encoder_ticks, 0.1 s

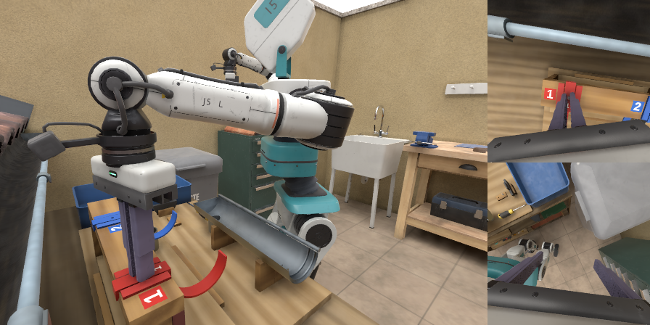R joints 21 126 12 119 -43 100 -150, 261 -354 422, 0 0 -100, 0 -100 0, 128. L joints 70 77 -59 69 81 -99 -140, 424 611 199, 0 0 -100, 77 -64 0, 8. Torso joints 369. Base. Camera 302 930 438, -9 -97 -24, -100 9 1
2291,3478,2179,3402,1561,3190,345,128,2849,2922,1372,2829,2975,920,454,8,369,0,0,2048

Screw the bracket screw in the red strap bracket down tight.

2291,3478,2179,3402,1561,3190,345,128,2845,2922,1378,2829,2976,920,204,15,369,0,0,2048
